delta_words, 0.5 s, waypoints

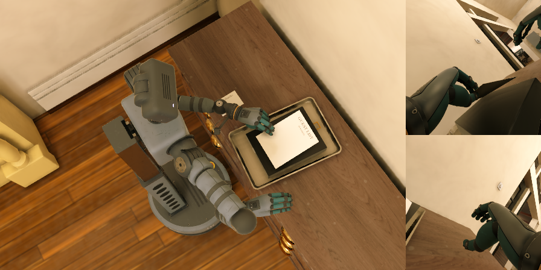R 74 1825 370, 78 62 12, 61 -79 10, 62, tips 14 9 124, 21 85 125, 4 86 126, -12 86 121, -27 87 110. L 43 1860 652, 77 51 -37, -46 86 23, 0, tips 15 -40 124, 23 -52 125, 6 -53 124, -10 -43 56, -22 -42 51. Camera 1963, -11 94 33, 99 12 0

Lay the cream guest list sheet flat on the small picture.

R right 0 open 1t500500500i500500500r500500500l499503498 L left 6 down 23 away 3 tipaway 1 tipleft 3t501493498i499505498m500504498r500500500l501500500
